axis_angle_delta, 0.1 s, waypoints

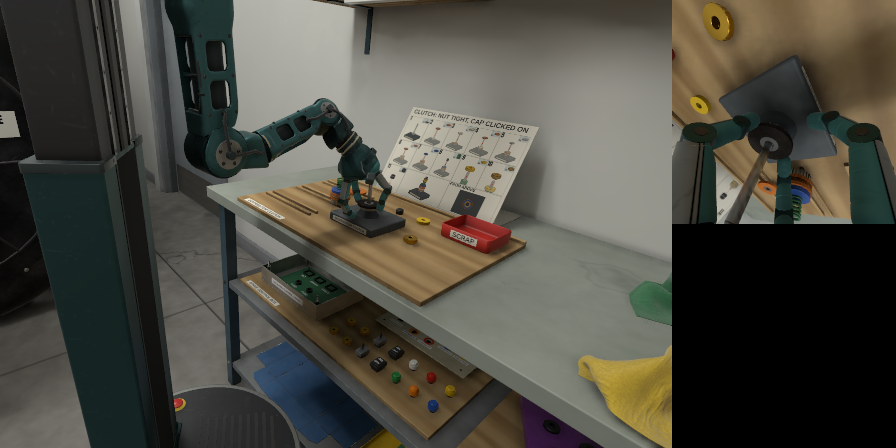R 417 155 65, 24 16 -96, -87 46 -14, 65, tips 0 -41 152, 34 20 152, -36 21 152. Base. Camera 153 -738 398, 20 90 -38, 98 -19 6

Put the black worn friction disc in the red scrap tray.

position: 0.2 0.1 0.0; rotation: 0.47 -0.88 0.04 1.2; gripper: 1.9; thumb: 0.0 1.9 -0.5; index: -2.2 -1.3 -0.7; middle: 2.3 -1.4 -0.8
base: 0.0 0.0 0.0
